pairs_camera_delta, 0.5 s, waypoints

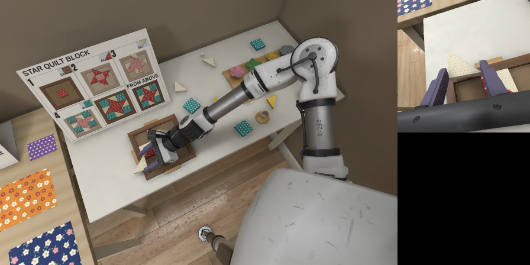R -187 99 763, -75 51 43, -39 -85 35, 51. Base. Camera 814, 3 -39 -92

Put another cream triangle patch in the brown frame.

position x=+89 y=-79 z=+40 rotation rx=+0.2 ry=-1.2 rz=-3.5 grip=-10 | base forward=+0 left=+0 turn_left=+0.0
